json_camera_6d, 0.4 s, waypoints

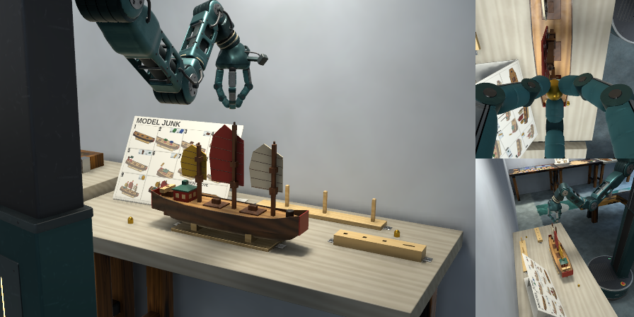R -13 -151 1677, -1 97 23, -88 10 -47, 12, tips 0 -14 152, 12 7 152, -13 8 152. Base. Camera 1377, 0 -97 -24
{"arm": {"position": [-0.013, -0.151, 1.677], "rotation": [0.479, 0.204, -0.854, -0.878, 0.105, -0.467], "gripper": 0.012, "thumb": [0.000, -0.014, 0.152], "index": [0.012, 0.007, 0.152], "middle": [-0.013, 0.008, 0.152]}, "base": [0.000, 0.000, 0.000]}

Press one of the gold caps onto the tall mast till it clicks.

{"arm": {"position": [-0.012, -0.135, 1.684], "rotation": [0.494, 0.208, -0.844, -0.869, 0.116, -0.480], "gripper": 0.000, "thumb": [0.000, -0.006, 0.148], "index": [0.001, 0.001, 0.147], "middle": [-0.003, 0.002, 0.147]}, "base": [0.000, 0.000, 0.000]}
